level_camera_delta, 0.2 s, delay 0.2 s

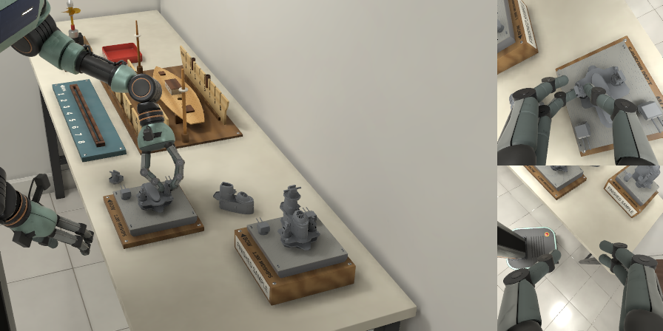R -324 821 1083, 38 79 48, 91 -23 -34, 57, tips 0 -38 145, 12 37 147, -12 37 147. L -190 948 1486, 23 80 -56, -96 28 1, 14, tips 0 13 146, 12 -25 147, -12 -11 148. Base. Camera 1041, 0 52 86, 100 -1 0

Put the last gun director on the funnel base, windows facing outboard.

R500500500500500500501t500500500i500500500m500500500 L499501501495499497486t500490496i500500500m500515493 B500500500
